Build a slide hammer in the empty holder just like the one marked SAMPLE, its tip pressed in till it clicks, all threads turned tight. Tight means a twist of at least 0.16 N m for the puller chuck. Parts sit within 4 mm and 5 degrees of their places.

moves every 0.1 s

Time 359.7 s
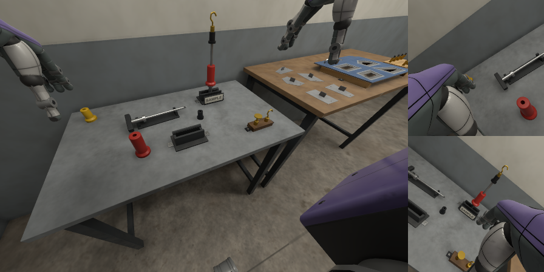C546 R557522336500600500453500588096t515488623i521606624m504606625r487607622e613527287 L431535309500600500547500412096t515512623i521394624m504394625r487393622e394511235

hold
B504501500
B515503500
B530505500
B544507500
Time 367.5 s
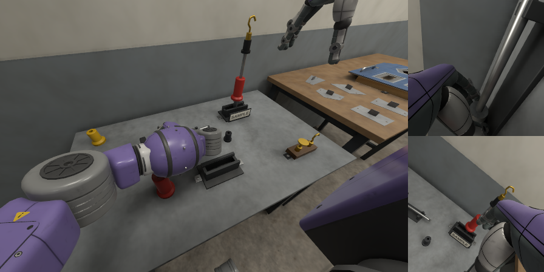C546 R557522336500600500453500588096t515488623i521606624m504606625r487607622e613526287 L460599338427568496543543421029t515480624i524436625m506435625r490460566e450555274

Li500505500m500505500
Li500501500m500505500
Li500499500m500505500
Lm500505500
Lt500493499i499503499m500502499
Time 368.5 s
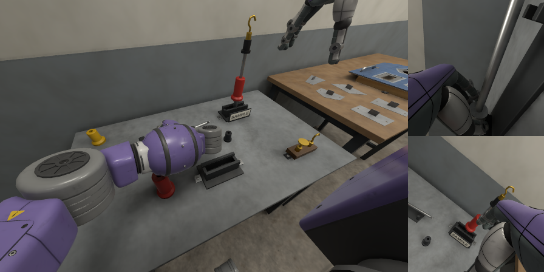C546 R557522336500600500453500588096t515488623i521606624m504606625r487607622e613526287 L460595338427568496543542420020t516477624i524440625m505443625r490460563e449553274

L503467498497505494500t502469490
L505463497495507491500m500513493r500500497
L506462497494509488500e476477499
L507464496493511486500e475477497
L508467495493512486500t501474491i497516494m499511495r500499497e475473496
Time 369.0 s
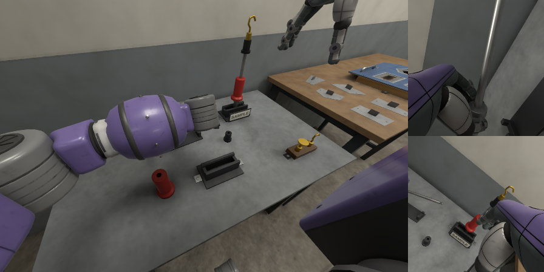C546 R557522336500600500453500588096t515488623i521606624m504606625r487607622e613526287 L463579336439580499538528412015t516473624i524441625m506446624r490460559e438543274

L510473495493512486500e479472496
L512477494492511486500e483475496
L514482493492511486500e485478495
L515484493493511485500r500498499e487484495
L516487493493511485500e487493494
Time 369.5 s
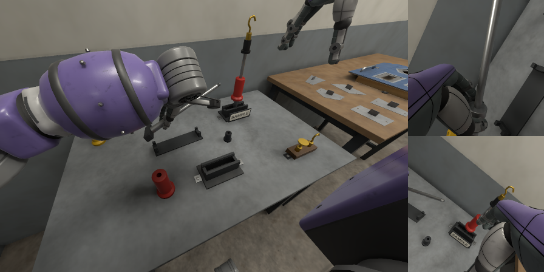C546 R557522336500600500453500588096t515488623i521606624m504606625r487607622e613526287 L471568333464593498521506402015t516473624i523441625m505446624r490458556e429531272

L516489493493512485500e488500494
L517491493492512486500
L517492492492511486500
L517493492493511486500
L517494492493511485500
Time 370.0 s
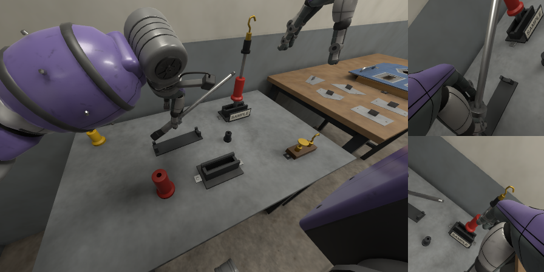C546 R557522336500600500453500588096t515488623i521606624m504606625r487607622e613526287 L481565328487599490499490400015t515473624i523441625m505446624r490457556e425533270

L517495493493511485500
L518495493493512486500
L518496493493512486500t501474491i498517493m500510495
L518497492493512485500
L518498492493511486500
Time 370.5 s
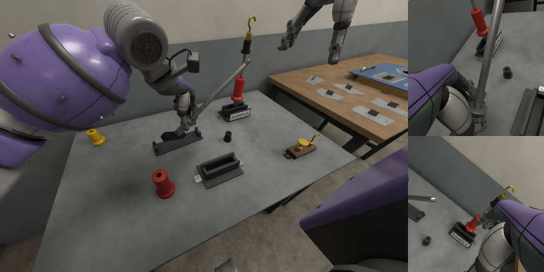C546 R557522336500600500453500588096t515488623i521606624m504606625r487607622e613526287 L491563324510597478474481405014t514473624i525442625m506445625r490457556e424539269

L518498493493511486500
L519499493493512486500
L519501493492512485500
L519501492492511485500
L519501492493511486500
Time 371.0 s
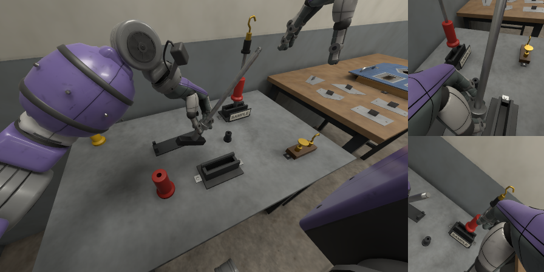C546 R557522336500600500453500588096t515488623i521606624m504606625r487607622e613526287 L501563320526589463452478415014t513473623i525442625m506445625r490457556e428547269

L519502492493511486500t504474490
L520503493493512486500
L519504493493512486500e511510502
L519507493493512486500e508505502
L516513494493510487500e505503501
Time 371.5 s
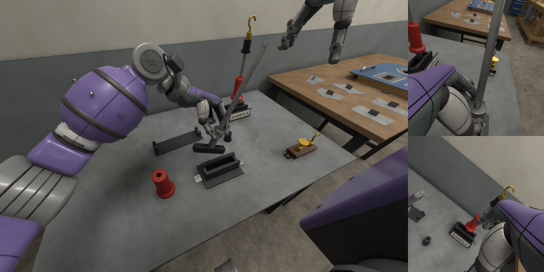C546 R557522336500600500453500588096t515488623i521606624m504606625r487607622e613526287 L512565315538573443429484432014t514472623i525442625m506445625r490457556e434553270

L512521496494509488500t505474491e505505500
L507521498496506492500e503506499
L503512499498503496500e501504499
Lt505474491i495517493
hold
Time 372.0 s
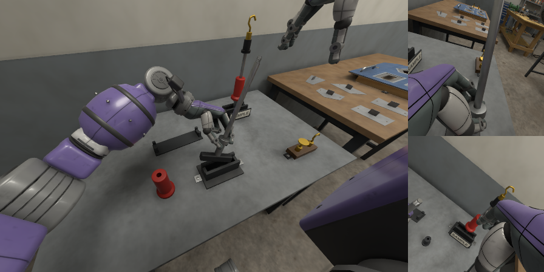C546 R557521336500600500453500588096t515488623i521606624m504606625r487607622e613526287 L515572313540566437422488438014t514473623i524441625m506445625r490457556e435555270

hold
L500501500504493499500
L500502498509486497500
L499502496511483496500
L500502496511483496500i498518492m500509495
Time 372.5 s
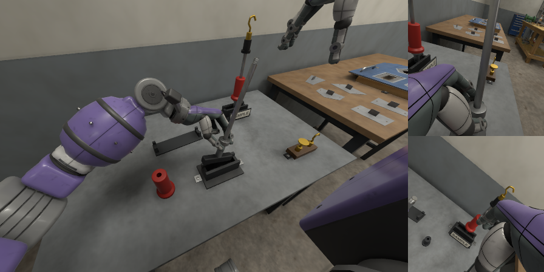C546 R557521336500600500453500588096t515488623i521606624m504606625r487607622e613526287 L515573313553571454435499424014t515473623i523441625m506446624r490457556e427559265

L501503496510483497500
L502503496510484496500
L501504496509486496500
L501508497507489497500
L501511499
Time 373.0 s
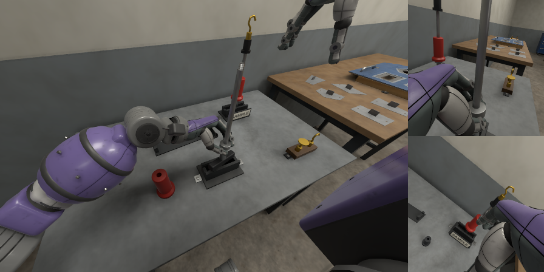C546 R557521336500600500453500588096t515488623i521606624m504606625r487607622e613526287 L517576312566573480456515412013t515472623i525444624m507445624r490457556e419566255

L502511500501498499500
L501510501501500498500e500505496
L500508501501500496500t504476492i496514495m498515495
L497507499502500495500t502484494i498507499m499509497
L495509498503500494500t502484494i497508498m499509496
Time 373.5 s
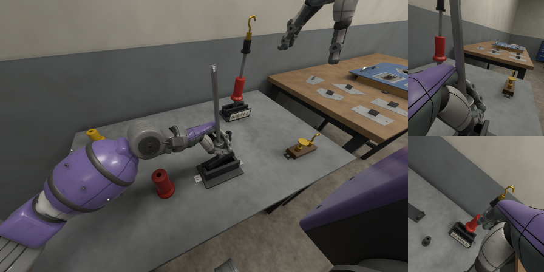C546 R557522336500600500453500588096t515488623i521606624m504606625r487607622e613526287 L517580312570569482457521412000t516458620i524452623m506454622r490457556e418571252

L494511498503500495500t502482492i496510496m499510495
L495513498501500496500t502481492i496512496
L498512499
L499511500t502480491i498513494m499509495
L499508500t503478490i499515493m499509495
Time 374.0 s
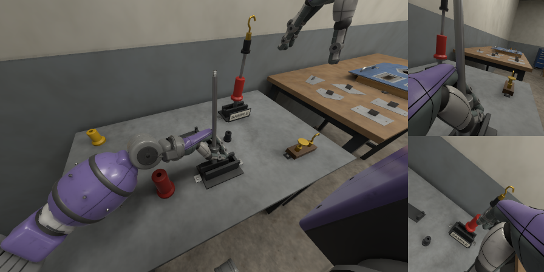C546 R557522336500600500453500588096t515488623i521606624m504606625r487607622e613526287 L516585312574565483458525412000t516459621i518451624m505457622r490457556e418576247

Lm499509495
Lt503478490m499509495
Lt501479490i498516493
hold
L500501500501500500500i496517493m499505497
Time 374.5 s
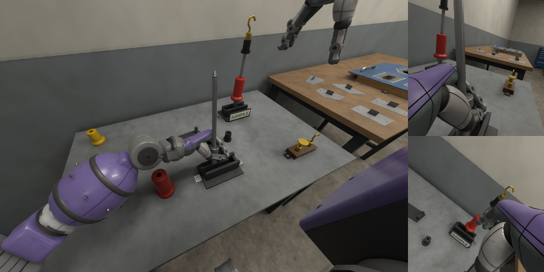C546 R557522336500600500453500588096t515488623i521606624m504606625r487607622e613526287 L516585312573566483458524412000t517458621i525451625m505462619r490457556e418576247

L502498500503500501500t501479491
L505497499507500503500
L509497498511500505500t501478490
L511496498513500506500
L511496498513500505500
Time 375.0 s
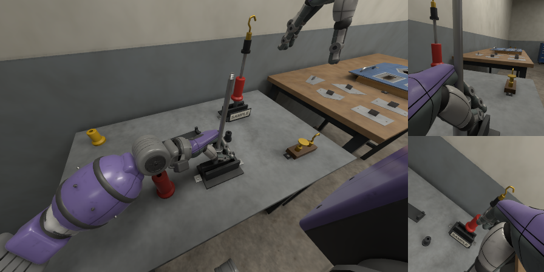C546 R557522336500600500453500588096t515488623i521606624m504606625r487607622e613526287 L519585311569572493457533416000t517457622i524452625m505463620r490457556e419576248

L507497498508500503500i494516492
hold
hold
Lt502478490
L500499501
L505501502
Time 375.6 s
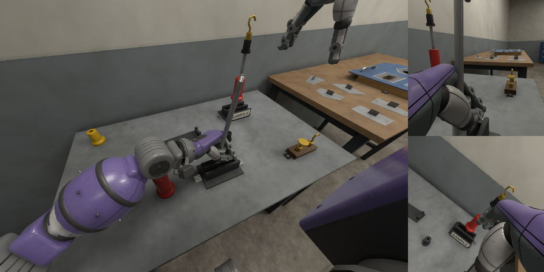C546 R557522336500600500453500588096t515488623i521606624m504606625r487607622e613526287 L521585311567574498456538418000t517457622i523451625m505463620r490457556e420577248

L509503503501501501500i494518491
L510503504
L508502504501500500500
L503503502502500496500
L498506500503500493500
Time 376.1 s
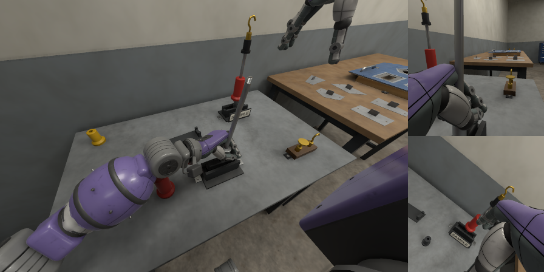C546 R557522336500600500453500588096t515488623i521606624m504606625r487607622e613526287 L525586312569573499456540419000t517456622i525452625m505463620r490457556e423579249

L496508499503500494500e495505490
L497509499e496503493
L499506500e498501497
L499502500500500500500e499500499
Le499499500
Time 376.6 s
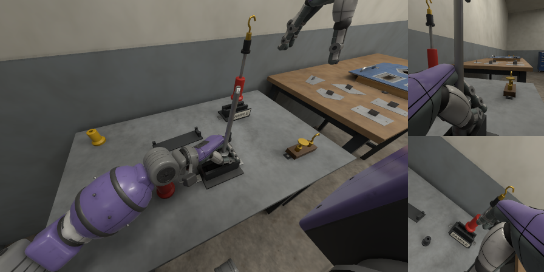C546 R557522336500600500453500588096t515488623i521606624m504606625r487607622e613526287 L524590312573569501459544420000t517456622i525452625m505463620r490457556e422581246

Lt503479489
L500500500500500500500t502484493i494513494m500503498
Lt501494498i498505498m500501499
Lt500501500i500499500m500499500
Lt500501500m500498500
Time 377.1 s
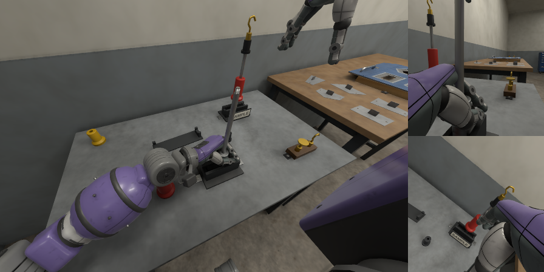C546 R557522336500600500453500588096t515488623i521606624m504606625r487607622e613526287 L524590312573568501459544420000t517458622i526451625m505462620r490457556e422581245

Lt500502499i499498500m500498500
Lt499502500i499498501m500497501
L499499500t499507501i499494500m501491502r500501502
Lt498517502i500484500m501480504r500500504
Lt497527502i498480497m501476504r500501506
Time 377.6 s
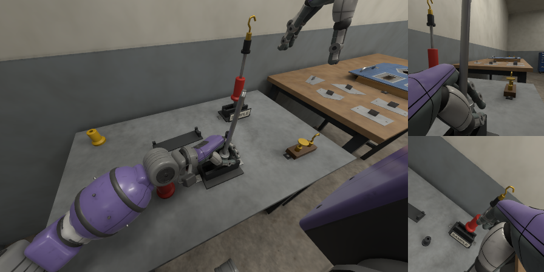C546 R557522336500600500453500588096t515488623i521606624m504606625r487607622e613526287 L523590312573568501459545420008t516468623i525441626m506449622r490457559e422581245

L500499500t498533500i499478499m501474504r500504507
Lt499524500i499482500m500475503r500503508
Lt500515500i500488501m500480502r500502508
Lt500501501r500500507
Lt500496501r500499505
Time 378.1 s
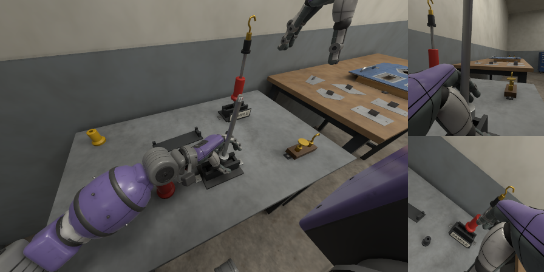C546 R557522336500600500453500588096t515488623i521606624m504606625r487607622e613526287 L523589312573568501459544420062t515495624i524418625m506418625r490461569e422580246

Lt500493501
Lr500499501
L501500499r500499500
Lr500500498
hold
L500500499r501501498
Lr501501498
L499500499
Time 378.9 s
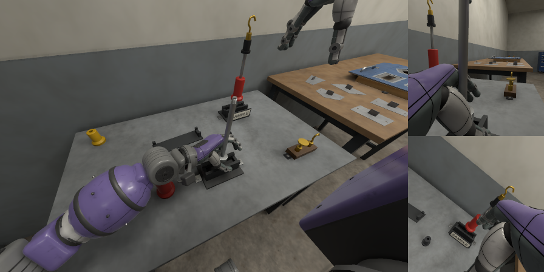C546 R557522336500600500453500588096t515488623i521606624m504606625r487607622e613526287 L523589312573568500459544420056t515489625i524418625m506418625r490459569e422580246

Lr500500498
hold
L499500499r500501498
Lr500501498
Lr500501497
Lr500501497
L499501499
hold
Lr500501499
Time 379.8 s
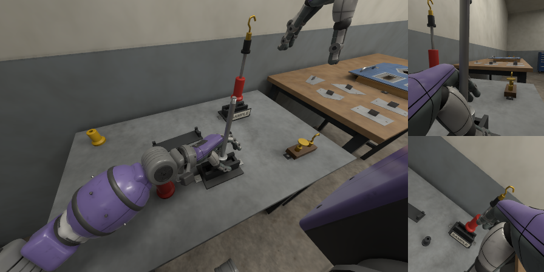C546 R557522336500600500453500588096t515488623i521606624m504606625r487607622e613526287 L523589312573569500459544421056t515489625i524418625m506418625r490459565e421580246

hold
L500500499
hold
Lt500502500i500497501m500498500r500501500
L495498499m500497500
L488494498i500497500
L484491499
L483490499
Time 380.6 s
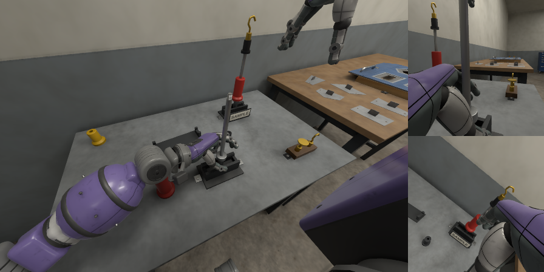C546 R557522336500600500453500588096t515488623i521606624m504606625r487607622e613526287 L519587312573569501459544420061t515491625i524415626m506415625r490461565e418578245

L480486500r500499501
L476480499
L474475499
L473472499e479479495
L477475499
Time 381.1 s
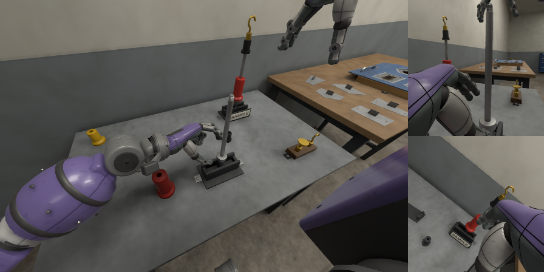C546 R557522336500600500453500588096t515488623i521606624m504606625r487607622e613526287 L506576312573569501459545420061t515491625i524415625m506415625r490460566e408570242

L482480499
L489488500
hold
hold
hold
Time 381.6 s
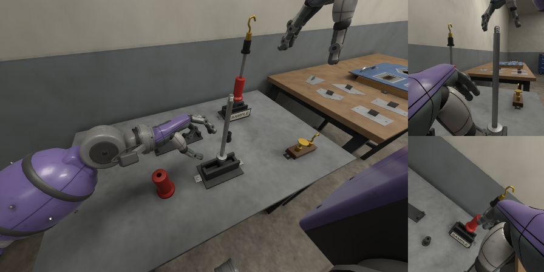C546 R557522336500600500453500588096t515488623i521606624m504606625r487607622e613527287 L501570312573569501459544420062t515491625i524415625m506415625r490460566e405567241

L500500500
hold
hold
Lt500502500i499498501m500503499
Lt500507500i497492501m499517492
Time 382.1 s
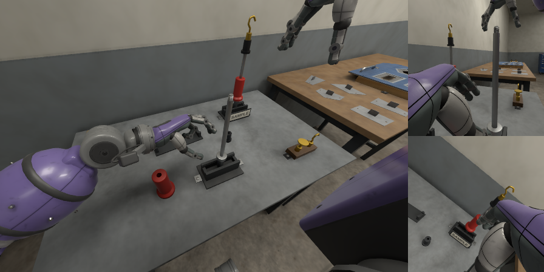C546 R557522336500600500453500588096t515488623i521606624m504606625r487607622e613526287 L501570312573569501459544420062t515491625i524414626m506415625r490460566e405567241

Lt500515500i494485500m499533476
Lt500518499i493483498m500535460
Lt500514498i494488497m501524459
Li498495498m500510473
Li498498499m501503488
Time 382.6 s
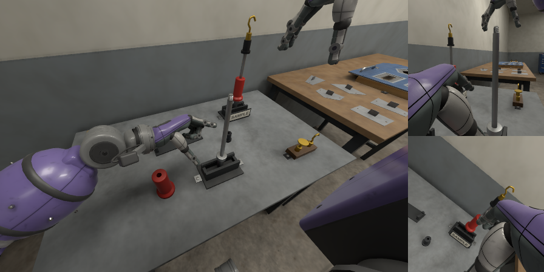C546 R557522336500600500453500588096t515488623i521606624m504606625r487607622e613526287 L501570312573569501459544420070t515511623i516396625m506456579r490460566e405567241

Li499498499m500501496
hold
Lt501499500i500502500
L494498497498499502500t500494502i500507501
L485496492494497504500t500488501i500511500
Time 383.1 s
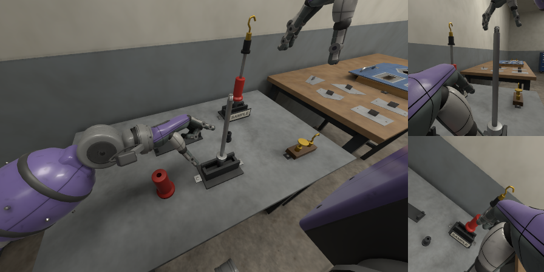C546 R557522336500600500453500588096t515488623i521606624m504606625r487607622e613526287 L500570311572569500459543420066t515510623i515402626m506457575r490460566e405566241

L475493486491495506500t500485501
L468492483488495507500
L464491481487494508500t500491500i500500499
L464491481487494509500t500494500i500507500m500500499r500500499
L464492480486494509500t500499500i500502500e481472481
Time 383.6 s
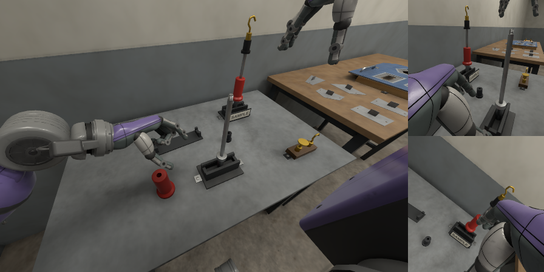C546 R557522336500600500453500588096t515488623i521606624m504606625r487607622e613527287 L482566301562578492464518408042t515492625i515413625m506457574r490460566e394555232

L465495481486494509500t500498500i500504500
L469506484488495508500t501485499i501514500m500500498r500500498
L476518487491496506500t500501500i500501500m500500501r500500501
L487525493495498503500t500502500m500500501r500500501
L495523498
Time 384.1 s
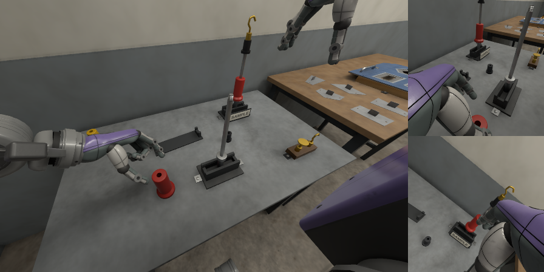C546 R557522336500600500453500588096t515488623i521606624m504606625r487607622e613526287 L470573295555582483470500405039t515491625i515416625m506457574r490460566e389550223

L499516500
hold
hold
hold
L501508500
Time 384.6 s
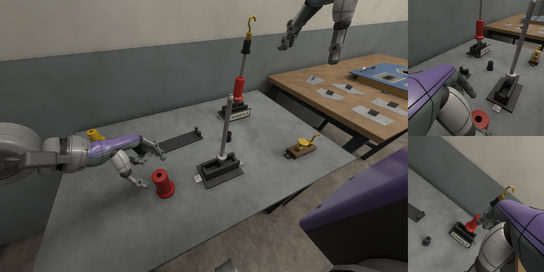C546 R557522336500600500453500588096t515488623i521606624m504606625r487607622e613526287 L469576295554582483470500405041t515492625i515415625m506457574r490460566e389551222

L501516500
L501520499
L500520499
L500520499
L501519500e501505497
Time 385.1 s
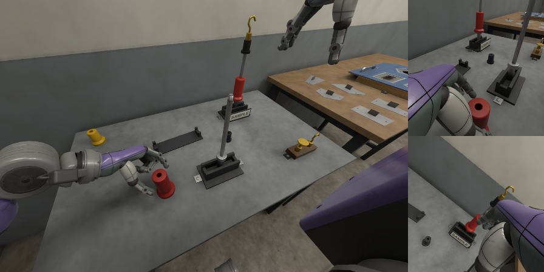C546 R557522336500600500453500588096t515488623i521606624m504606625r487607622e613526287 L470586294554582483470500405041t515492625i515415625m506457574r490460566e390556221

L501512500
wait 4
Lt500499500i500503500
L500500500t500496500i500505500
Li500505500
Li500505500
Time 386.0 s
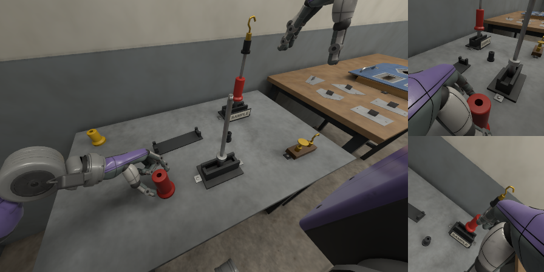C546 R557522336500600500453500588096t515488623i521606624m504606625r487607622e613527287 L470588294555582483470500405038t515490625i515418625m506457574r490460566e390557220

Lt500497500i500505500
Lt500497500i500505500
Lt500497500i500505500
Lt500496500i500505500
Lt500496500i500505500
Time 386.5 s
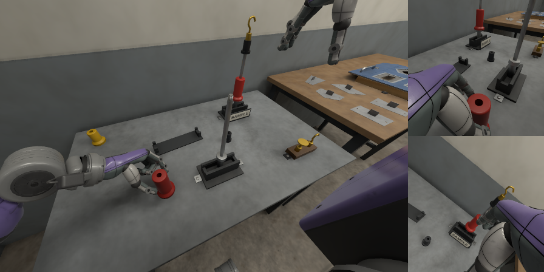C546 R557522336500600500453500588096t515488623i521606624m504606625r487607622e613527287 L470588294555582483470500405028t515484625i515425625m506457574r490460566e390557220

Lt500496500i500499500
Lt500495500i500499500
Lt500495500
Lt500495500
Lt500495500
Lt500495500
Lt500499500i500501500
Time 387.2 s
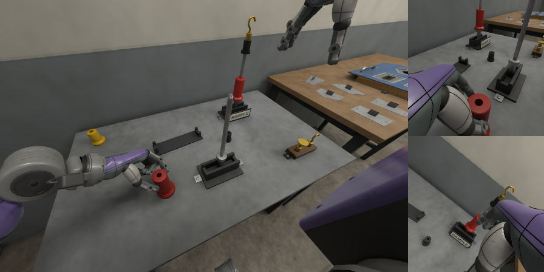C546 R557522336500600500453500588096t515488623i521606624m504606625r487607622e613527287 L470588294555582483470500405021t515477625i515424626m506457574r490460566e390557220

Lt501484496i502517497m500500498r500500498
Lt503471490i504530491m500500497r500500497
L500499500t504461483i505539485m500500497
L500495500t504460481i505539483m500500497r500500497
L500489500t503467487i503533488m500500497r500500497
L501478501t504471489i502531489m500500497
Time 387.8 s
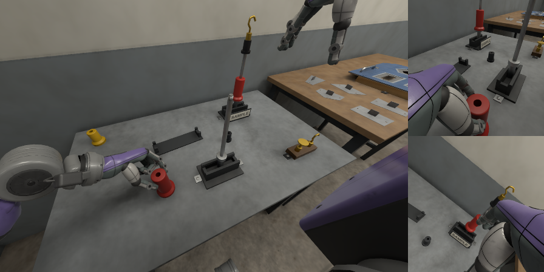C546 R557522336500600500453500588096t515488623i521606624m504606625r487607622e613527287 L470586294554582483470499405017t512474624i514427625m506457569r490460561e390556220

L502469501t508466486i504535487m500500497r500500497
L506460502t509461482i507539484m500500497
L509452504t510457478i506543479m500500497r500499497
L513449506t514454475i497546475m500500497r500499497
L515450507t516453474i503548474m500500497e503476525
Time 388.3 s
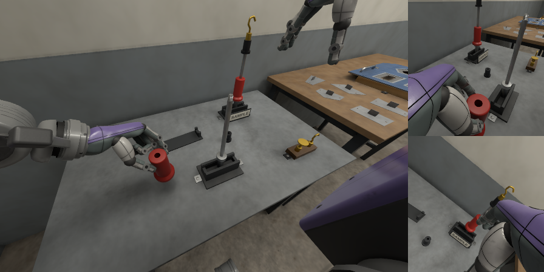C546 R557522336500600500453500588096t515488623i521606624m504606625r487607622e613527287 L474565296554582483470500405015t510471623i517425625m506457565r490459557e390548227

L516450507t515454474i506549474m500499498r500499498e505474526
L516451506t514456476i507551474e507474526
L516450506e509473525
L516450507t508459478i509553474m500499499r500499500e510470524
L516450507
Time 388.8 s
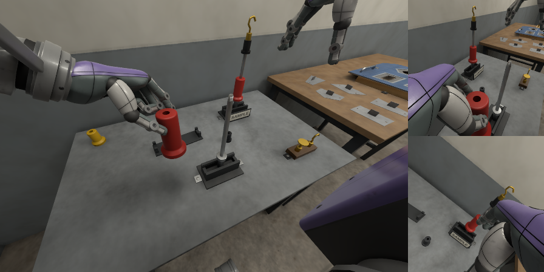C546 R557522336500600500453500588096t515488623i521606624m504606625r487607622e613526287 L482543299554582483470500405015t519469623i514423625m506456563r490458556e394534241

L516452506
L516452506
L518452507
L520457508t504460478
L523462509
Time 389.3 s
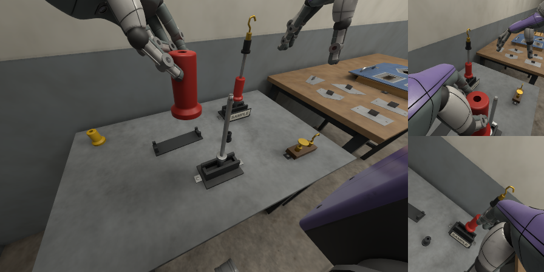C546 R557522336500600500453500588096t515488623i521606624m504606625r487607622e613526287 L493517303554582483470499405015t518469623i514423625m506455562r490457556e403519252

L527471511
L531481512e524480517
L533491512e524484516
L533497512
L527503510t504460478
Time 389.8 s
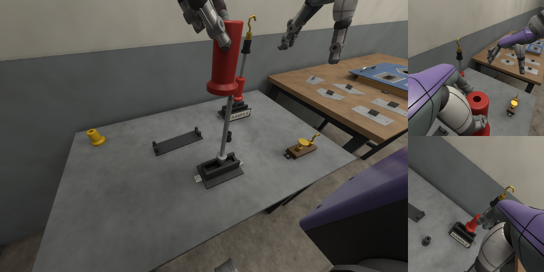C546 R557522336500600500453500588096t515488623i521606624m504606625r487607622e613526287 L509512309554582482470499405015t518469623i513422624m506455562r490457556e416510261

L518505508
L509503504
hold
Li510554473
hold
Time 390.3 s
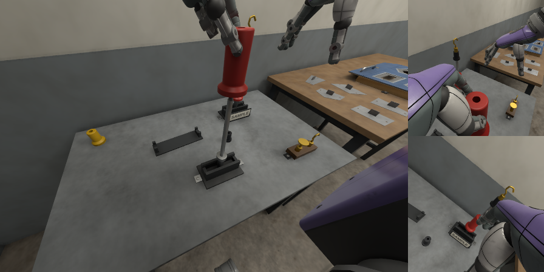C546 R557522336500600500453500588096t515488623i521606624m504606625r487607622e613526287 L513513310554582483470500405015t516469623i514422624m506455562r490457556e420510264

hold
hold
hold
L500497499
hold
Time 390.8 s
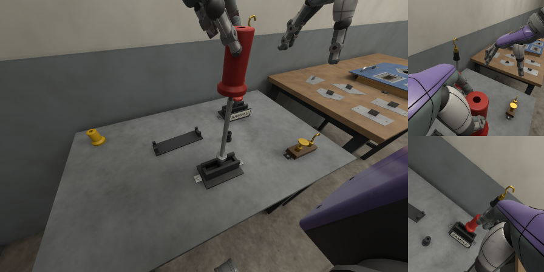C546 R557522336500600500453500588096t515488623i521606624m504606625r487607622e613526287 L513513310554582483470500405015t514469623i515422624m506455562r490457556e420510264

hold
hold
L500501498502500500500
L500504497503500499500
L499506498
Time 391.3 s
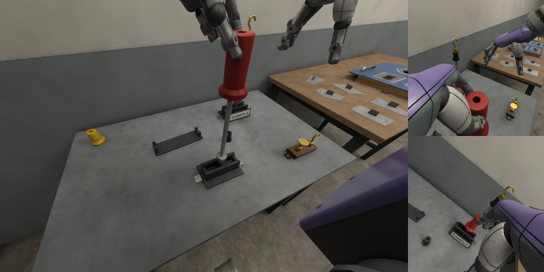C546 R557522336500600500453500588096t515488623i521606624m504606625r487607622e613526287 L513515310555582485470502405015t514469623i515422624m506455562r490457556e419511264

L499505500500500500500
L501504505495500502500
L503503510490500503500
L503502508492500502500
L501502503497500501500
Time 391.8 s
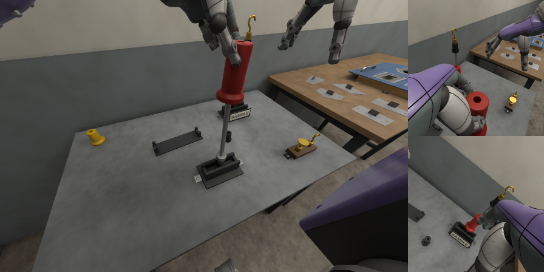C546 R557522336500600500453500588096t515488623i521606624m504606625r487607622e613526287 L514518312552582477470492405015t514468623i515422624m506455562r490457556e422511266

L499501499
L499499498
L499499497
L498498495
L497498493501500499500
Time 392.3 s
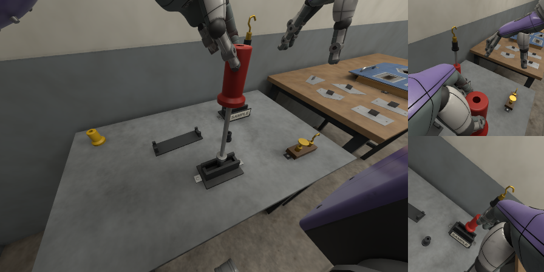C546 R557522336500600500453500588096t515488623i521606624m504606625r487607622e613526287 L514519310552582477470492405015t514468623i515422624m506455562r490457556e422512265

L497498493503500499500
L498498496505500499500
L499499498506500498500
L499499499505500498500
L499500500504500499500
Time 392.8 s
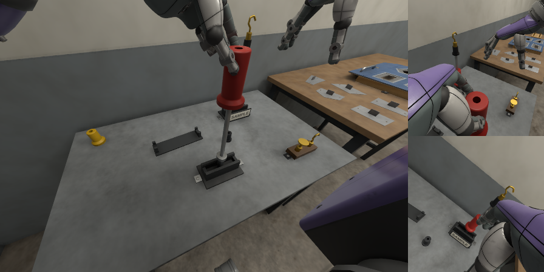C546 R557522336500600500453500588096t515488623i521606624m504606625r487607622e613526287 L513520309555582483470500404015t514468623i515422624m506455562r490457556e418514264

L500499500503500499500t509461479
hold
hold
hold
L499508500e496503498
